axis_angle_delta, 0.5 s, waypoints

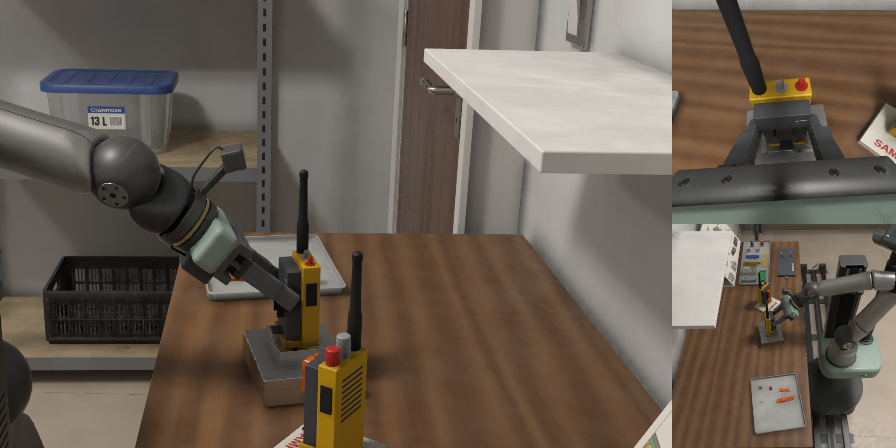R 28 -351 116, 14 -76 -64, -98 -19 0, 51. Base. Camera -979 -330 527, 95 -8 -31, -7 -100 3

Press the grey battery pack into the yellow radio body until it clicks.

position: 0.0 0.0 0.3; rotation: 1.00 -0.01 0.00 0.5; gripper: 4.1
base: 0.0 0.0 0.0
